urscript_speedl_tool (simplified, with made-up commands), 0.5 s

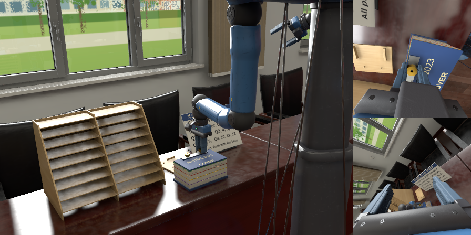R 494 153 1732, -73 51 44, 66 69 29, 94. L 93 624 1499, 0 100 0, 58 0 -81, 25. Base. Camera 1509, -1 30 95, 100 3 0

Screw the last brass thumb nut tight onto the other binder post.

right: speedl(in_tool([0.000, 0.000, 0.000, 0.00, 0.00, 0.00]), a=5)
right: rq_move(0)
left: speedl(in_tool([0.001, -0.001, 0.000, 0.00, -0.01, 2.06]), a=5)
left: rq_move(203)
set_base([0.000, 0.000, 0.000])
